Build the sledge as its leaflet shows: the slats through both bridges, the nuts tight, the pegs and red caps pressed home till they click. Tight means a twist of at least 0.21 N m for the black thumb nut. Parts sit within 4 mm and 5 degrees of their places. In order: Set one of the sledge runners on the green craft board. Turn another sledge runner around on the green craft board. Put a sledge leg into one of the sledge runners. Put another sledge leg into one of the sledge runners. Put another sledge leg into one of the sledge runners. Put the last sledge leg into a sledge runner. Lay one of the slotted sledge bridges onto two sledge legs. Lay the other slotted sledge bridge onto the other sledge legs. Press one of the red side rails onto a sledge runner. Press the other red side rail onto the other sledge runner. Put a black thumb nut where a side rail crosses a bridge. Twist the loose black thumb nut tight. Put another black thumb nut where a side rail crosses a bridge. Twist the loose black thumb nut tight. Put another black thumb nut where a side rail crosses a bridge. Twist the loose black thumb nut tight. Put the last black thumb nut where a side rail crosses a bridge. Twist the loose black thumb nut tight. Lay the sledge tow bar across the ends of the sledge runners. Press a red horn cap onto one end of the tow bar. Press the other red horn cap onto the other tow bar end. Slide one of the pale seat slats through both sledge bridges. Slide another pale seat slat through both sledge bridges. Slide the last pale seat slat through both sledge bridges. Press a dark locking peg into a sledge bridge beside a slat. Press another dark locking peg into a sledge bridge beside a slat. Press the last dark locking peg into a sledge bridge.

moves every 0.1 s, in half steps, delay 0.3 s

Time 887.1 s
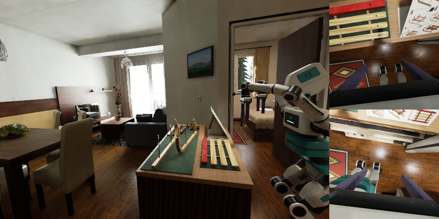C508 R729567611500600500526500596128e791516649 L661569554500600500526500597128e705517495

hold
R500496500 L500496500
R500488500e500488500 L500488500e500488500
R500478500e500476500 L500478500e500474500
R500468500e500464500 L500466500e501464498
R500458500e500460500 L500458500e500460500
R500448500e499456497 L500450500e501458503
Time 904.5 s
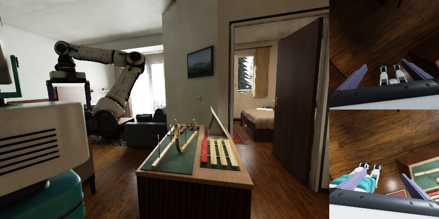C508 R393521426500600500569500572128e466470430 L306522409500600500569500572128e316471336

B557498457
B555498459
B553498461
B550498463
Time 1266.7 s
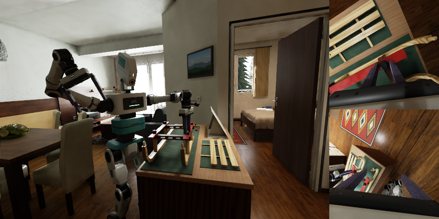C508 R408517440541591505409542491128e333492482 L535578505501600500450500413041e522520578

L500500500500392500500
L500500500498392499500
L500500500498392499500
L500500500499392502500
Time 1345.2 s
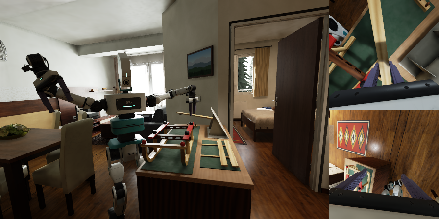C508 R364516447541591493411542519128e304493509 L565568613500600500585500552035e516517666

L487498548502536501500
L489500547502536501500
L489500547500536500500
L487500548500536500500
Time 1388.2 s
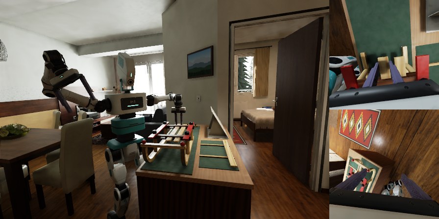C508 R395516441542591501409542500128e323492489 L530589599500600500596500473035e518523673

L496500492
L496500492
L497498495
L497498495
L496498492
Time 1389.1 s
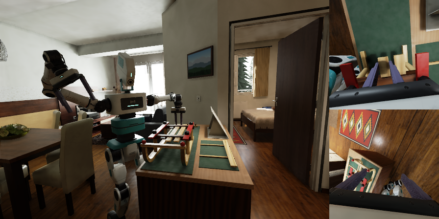C508 R395516441542591501409542500128e323492489 L529589597500600500596500473035e520524671

hold
hold
hold
L498498499500500500510
L498498499500500500509
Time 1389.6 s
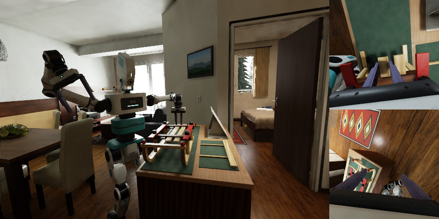C508 R394516441542591501409542500128e323492489 L530589597500600500596500473035e519524671

hold
hold
L500500500
hold
hold
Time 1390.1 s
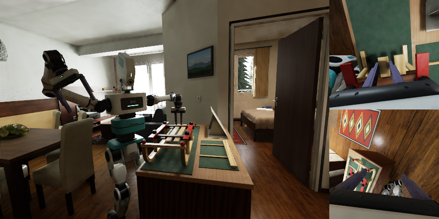C508 R394516441542591501409542500128e323492489 L529589597500600500596500473044e519524671

hold
L500478500
L500454500
L500450500
L500460500
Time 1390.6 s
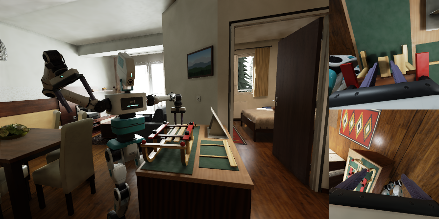C508 R394516441542591501409542500128e323492489 L529589597500600500596500473044e519524671

L500478500
hold
hold
L500500500 B500500499
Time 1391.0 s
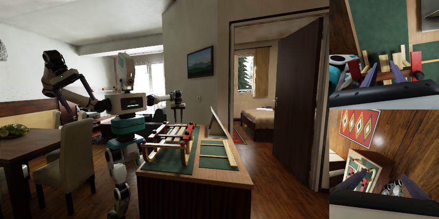C508 R394517441542591501409542500128e323492489 L529579597500600500596500473044e520524671

B500500493
B500500480
R498500499 B500500465
L501500498 B500500453
B500500443
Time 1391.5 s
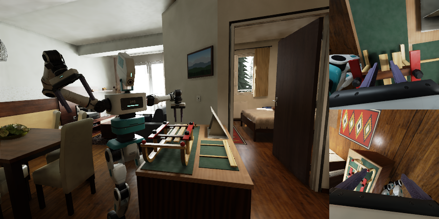C508 R393516441542591501409542501128e323492490 L529578596500600500596500472044e521524670

R497500501 L501500498 B500500435
R497500501 B500500430
B500500428
B500500430
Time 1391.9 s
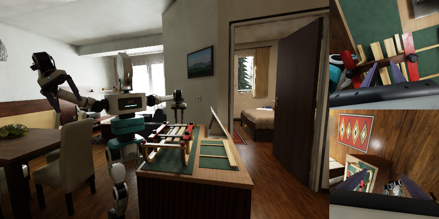C508 R373516444541591495410542513128e310492502 L529578579500600500591500459044e531524653

B500500435
B500500442
B500500451
B500500463
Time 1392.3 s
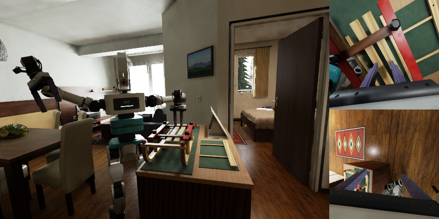C508 R339517457539591485416542534128e290493532 L523578550500600500579500438044e544524618

R503500499 L499500502 B500500477
B500500491
R503500499 L501500503
L502500501
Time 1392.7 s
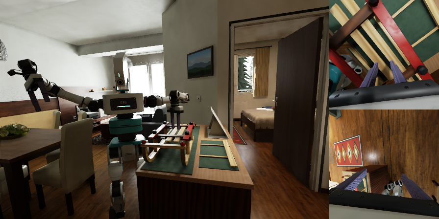C508 R321517468537591480422542546128e284493546 L517578535500600500570500428044e546524602

hold
R500500500
hold
hold
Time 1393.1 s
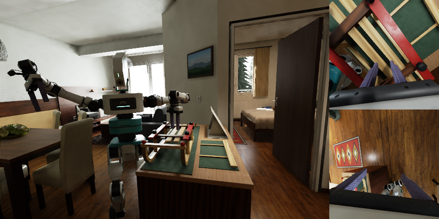C508 R321517469537591480422542546128e285492546 L517578534500600500569500428044e546524602

L527494496498496499500
L557490491497492497503
L584488487496486494500
L602490484496484494500
L610492483496484494500
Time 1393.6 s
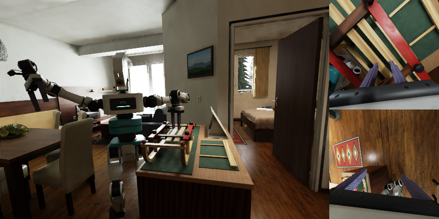C508 R321517469537591480422542546128e285492546 L521577533500600499571499429044e546524603

L611496481496484492500
L611504481494482492500
L609514482494482492500
L604530485496484492500
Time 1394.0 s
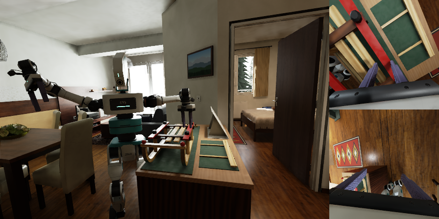C508 R321516469537591480422542546128e285492546 L546575529505600496579494439047e545523606

L597548485496486492500
L595558484497486491500
L593562484497486491500
L593560484496486492500
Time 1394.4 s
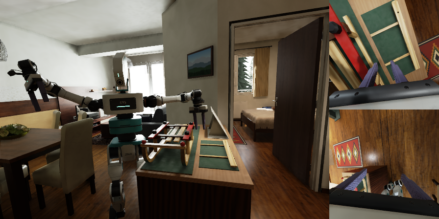C508 R321516469537591480422542546128e284492546 L566580526509599494585489449047e546523604

L593560484496486492500
L593562484497486491500
L593562484497486491500
L593560486496486492500
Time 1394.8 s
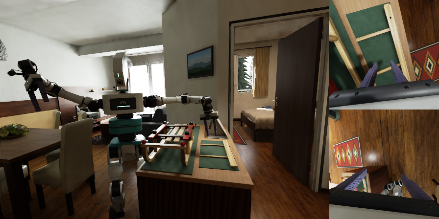C508 R321516469537591480422542546128e284492546 L587593523514599493590484459047e547526598

L587556484496486492500e496526427
L567544488498490493500e490520438
L544526489498494493500
L523518493
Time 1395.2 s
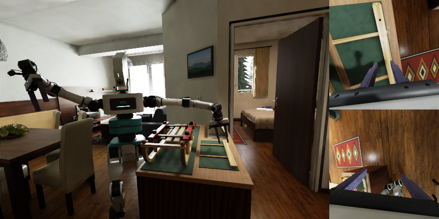C508 R321516469537591480422542546128e284492546 L610608520520598494593479470047e547534581

L513508494499498496500
hold
hold
hold
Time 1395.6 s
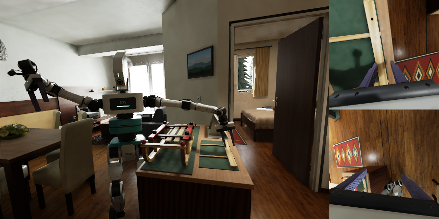C508 R321517469537591480422542546128e284492546 L616612519522597494594477473047e546537574

hold
hold
L494500487
L486500472
L477500459
